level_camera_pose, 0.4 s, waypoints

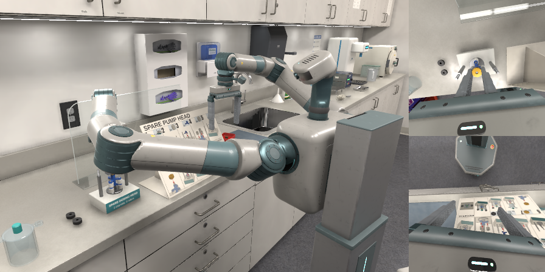R 86 380 1219, 0 100 0, -79 0 -61, 128. L -333 482 986, 0 100 0, 66 0 75, 26. Base. Camera 615, 0 34 94, 100 0 0
R522595555500600500421500439128 L417621497500600500566500575026 B500500500

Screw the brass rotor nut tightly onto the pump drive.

R521595555500600500421500439128 L417621497500600500571500571020
